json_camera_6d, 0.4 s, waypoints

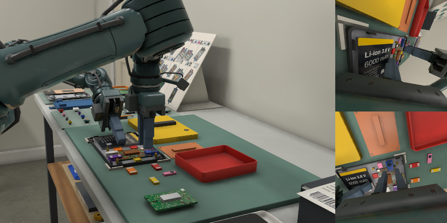R -50 69 895, -2 97 24, 42 23 -88, 22. L -115 66 957, 36 72 -60, 23 -69 -69, 0. Base. Camera 341, 2 -97 -25
{"right": {"position": [-0.050, 0.069, 0.895], "rotation": [0.908, -0.082, 0.411, 0.419, 0.226, -0.879], "gripper": 0.022}, "left": {"position": [-0.115, 0.066, 0.957], "rotation": [0.905, -0.115, 0.411, 0.226, -0.688, -0.690], "gripper": 0.000}, "base": [0.000, 0.000, 0.000]}

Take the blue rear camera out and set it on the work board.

{"right": {"position": [-0.049, 0.073, 0.897], "rotation": [0.908, -0.082, 0.411, 0.419, 0.229, -0.879], "gripper": 0.022}, "left": {"position": [-0.119, 0.088, 0.961], "rotation": [0.909, -0.091, 0.407, 0.253, -0.657, -0.711], "gripper": 0.000}, "base": [0.000, 0.000, 0.000]}
